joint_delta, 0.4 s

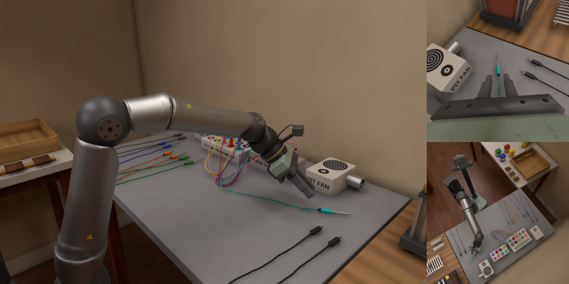R joints 34 11 10 99 -47 49 -106, 497 -345 63, 19 -67 -72, -96 -28 0, 26. Torso joints 268. Base. Camera -184 -533 469, 76 54 -37, 57 -82 -3

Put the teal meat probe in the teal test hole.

R490507487521437472557500 B500500500
